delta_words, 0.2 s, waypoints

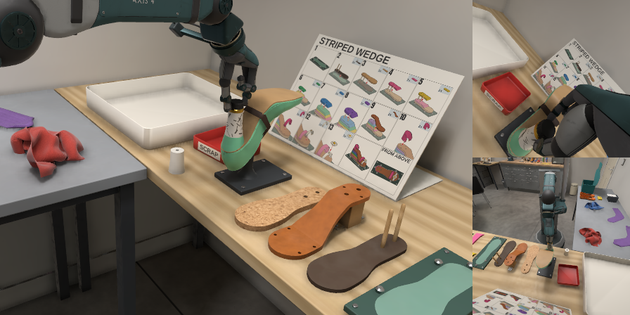R 27 333 943, 0 100 0, 65 0 76, 23, tips 15 20 125, 15 72 126, 7 44 67. Camera 1326, 3 44 90, 100 -8 0

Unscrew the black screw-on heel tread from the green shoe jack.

R right 3 up 1 near 4 tipaway 0 close 2t500502500i500499500m500500506
